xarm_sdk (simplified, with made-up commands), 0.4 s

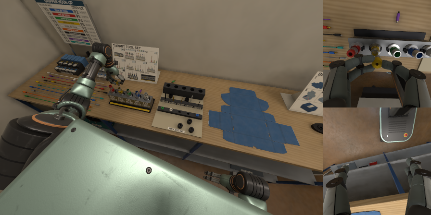R 226 -259 47, 1 0 -100, 1 100 0, 126, tips 0 -75 146, 12 74 147, -12 74 147. L 495 538 198, 0 0 -100, 18 -98 0, 12, tips 0 17 129, 12 -13 131, -12 -12 131. Base. Head 24 57. Camera 116 29 738, 50 23 -84, 41 -91 0
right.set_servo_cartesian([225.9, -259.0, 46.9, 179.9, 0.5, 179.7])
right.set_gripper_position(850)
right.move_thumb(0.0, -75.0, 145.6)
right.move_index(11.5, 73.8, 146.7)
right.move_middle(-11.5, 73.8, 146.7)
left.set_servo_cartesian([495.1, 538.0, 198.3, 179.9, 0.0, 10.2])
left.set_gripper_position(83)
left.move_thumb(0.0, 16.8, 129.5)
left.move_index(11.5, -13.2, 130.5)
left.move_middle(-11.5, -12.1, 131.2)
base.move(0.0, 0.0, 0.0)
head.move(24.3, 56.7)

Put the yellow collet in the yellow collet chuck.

right.set_servo_cartesian([226.5, -257.2, 47.3, 180.1, 0.5, 179.7])
right.move_thumb(0.0, -74.9, 145.6)
right.move_index(11.5, 73.6, 146.8)
right.move_middle(-11.5, 73.6, 146.8)
left.set_servo_cartesian([492.6, 542.4, 181.7, 181.3, -0.4, 10.2])
left.set_gripper_position(0)
left.move_thumb(0.0, 14.2, 128.5)
left.move_index(11.5, -9.4, 128.6)
left.move_middle(-11.5, -10.3, 130.5)
base.move(0.0, -0.2, 0.0)
head.move(24.2, 56.7)
